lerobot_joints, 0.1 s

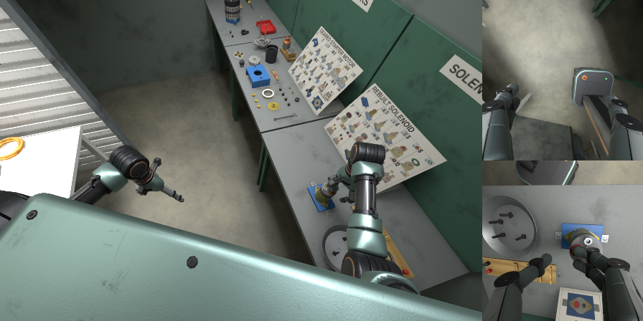R joints 14 3 84 -2 -105 -36, 471 -274 945, -11 -8 -99, 81 57 -14, 31, tips 0 -25 146, 12 24 146, -12 23 146. L joints -27 44 123 38 -88 113, 293 359 979, 0 0 -100, 0 -100 0, 126, tips 0 75 145, 12 -74 147, -12 -74 147. Torso joints 915. Base. Camera 118 18 1660, 49 12 -86, 25 -97 0
{"right_j1.pos": 14.4, "right_j2.pos": 2.9, "right_j3.pos": 83.8, "right_j4.pos": -1.6, "right_j5.pos": -104.6, "right_j6.pos": -36.4, "right_grip.pos": 25, "right_thumb_x.pos": 0.0, "right_thumb_y.pos": -24.9, "right_thumb_z.pos": 145.9, "right_index_x.pos": 11.5, "right_index_y.pos": 24.1, "right_index_z.pos": 146.5, "right_middle_x.pos": -11.5, "right_middle_y.pos": 23.3, "right_middle_z.pos": 146.5, "left_j1.pos": -26.9, "left_j2.pos": 44.4, "left_j3.pos": 123.3, "left_j4.pos": 38.5, "left_j5.pos": -88.3, "left_j6.pos": 112.7, "left_grip.pos": 100, "left_thumb_x.pos": 0.0, "left_thumb_y.pos": 75.1, "left_thumb_z.pos": 145.4, "left_index_x.pos": 11.5, "left_index_y.pos": -74.1, "left_index_z.pos": 146.5, "left_middle_x.pos": -11.5, "left_middle_y.pos": -74.1, "left_middle_z.pos": 146.5, "t1.pos": 915.1, "forward.pos": 0.0, "left.pos": 0.0, "turn_left.pos": 0.0}

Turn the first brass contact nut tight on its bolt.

{"right_j1.pos": 14.5, "right_j2.pos": 1.3, "right_j3.pos": 83.9, "right_j4.pos": -6.8, "right_j5.pos": -102.5, "right_j6.pos": -63.6, "right_grip.pos": 25, "right_thumb_x.pos": 0.0, "right_thumb_y.pos": -24.9, "right_thumb_z.pos": 146.1, "right_index_x.pos": 11.5, "right_index_y.pos": 24.1, "right_index_z.pos": 146.4, "right_middle_x.pos": -11.5, "right_middle_y.pos": 23.0, "right_middle_z.pos": 146.2, "left_j1.pos": -26.9, "left_j2.pos": 44.4, "left_j3.pos": 123.2, "left_j4.pos": 38.5, "left_j5.pos": -88.3, "left_j6.pos": 112.7, "left_grip.pos": 100, "left_thumb_x.pos": 0.0, "left_thumb_y.pos": 75.2, "left_thumb_z.pos": 145.4, "left_index_x.pos": 11.5, "left_index_y.pos": -74.1, "left_index_z.pos": 146.5, "left_middle_x.pos": -11.5, "left_middle_y.pos": -74.1, "left_middle_z.pos": 146.5, "t1.pos": 915.1, "forward.pos": 0.0, "left.pos": 0.0, "turn_left.pos": 0.0}
